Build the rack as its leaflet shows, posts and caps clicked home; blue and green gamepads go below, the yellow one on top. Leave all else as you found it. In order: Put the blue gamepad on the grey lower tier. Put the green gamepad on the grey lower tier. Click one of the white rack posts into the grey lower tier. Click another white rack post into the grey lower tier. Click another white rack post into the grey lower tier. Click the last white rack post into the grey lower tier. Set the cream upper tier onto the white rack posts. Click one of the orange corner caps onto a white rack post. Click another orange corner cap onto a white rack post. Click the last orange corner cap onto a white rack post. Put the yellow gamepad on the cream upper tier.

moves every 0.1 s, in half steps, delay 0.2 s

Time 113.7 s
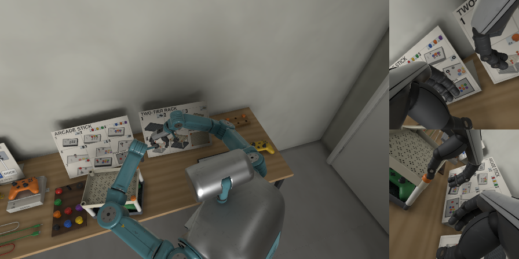C549 R448747436500600500400500507042t515518624i521576625m504575625e533734450 L422747419500600501559500419042t515482624i521425625m504425625e419713329

B496473466
B494461451
B492453441
B491451438
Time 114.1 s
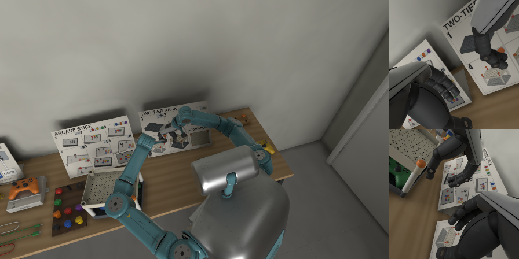C549 R462747448500600500401500514042t515518624i521576625m504575625e544734454 L435747432501600501553500415042t515482624i521425625m504425625e424713339

B492455442
B493462452
B495473466
B498487483
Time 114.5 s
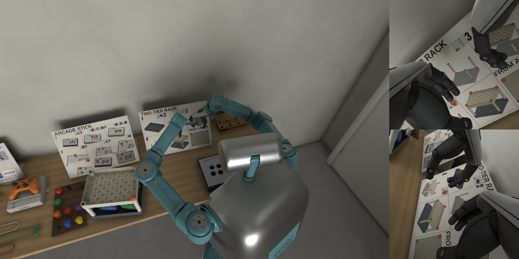C549 R504747473499600500405499532042t515518624i521576625m504575625e585734464 L474747463500600500536500407042t515482624i521425625m504425625e446713373

R495500496500500497500 B501493490
B503486481
B505472463
B506458448
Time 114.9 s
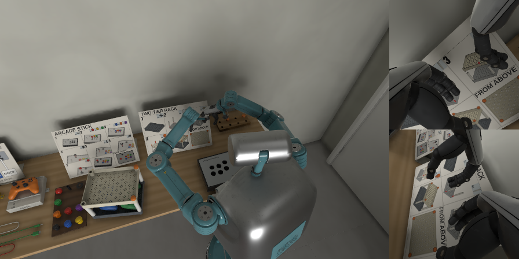C549 R516747479501600500407500538042t515518624i521576625m504575625e602734466 L486747471501600501531500405042t515482624i521425625m504425625e456713385

B507450440
B507449438
B506454442
B505462452
